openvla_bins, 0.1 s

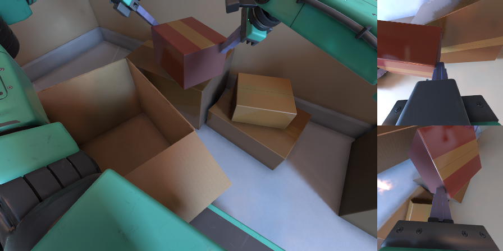R 102 -222 488, -35 6 93, 6 -99 8, 0. L -102 -324 559, 59 21 78, -63 -49 60, 0. Head 32 54. Camera 700, 0 -58 -82

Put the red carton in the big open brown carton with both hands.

121 130 120 125 127 128 0 121 130 120 124 126 130 0 128 128
